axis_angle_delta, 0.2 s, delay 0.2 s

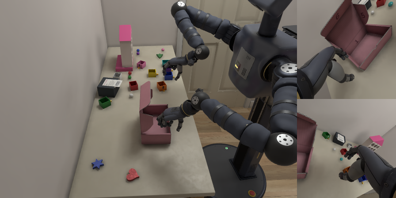R 423 -182 199, 25 -9 -96, 78 -57 26, 55, tips 15 12 124, 24 81 125, 6 82 125, -10 40 66, -21 39 60. L 502 149 137, 7 0 -100, -86 51 -6, 60, tips 15 -9 125, 23 -84 125, 6 -84 125, -10 -40 66, -21 -39 60. Base. Camera 699 831 849, -11 -78 -62, -99 16 -2

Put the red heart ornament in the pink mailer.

right position: -1.6 -3.4 -1.7; rotation: 0.01 0.72 -0.69 8.6; gripper: 5.5; thumb: 0.0 0.0 0.0; index: 0.0 0.0 0.0; middle: 0.0 0.0 0.0; ring: 0.0 0.0 0.0; little: 0.0 0.0 0.0
left position: 6.4 6.0 -1.1; rotation: -0.12 0.17 0.98 5.6; gripper: 6.0; thumb: 0.0 0.0 0.0; index: 0.0 0.0 0.0; middle: 0.0 0.0 0.0; ring: 0.0 0.0 0.0; little: 0.0 0.0 0.0
base: 0.0 0.0 0.0
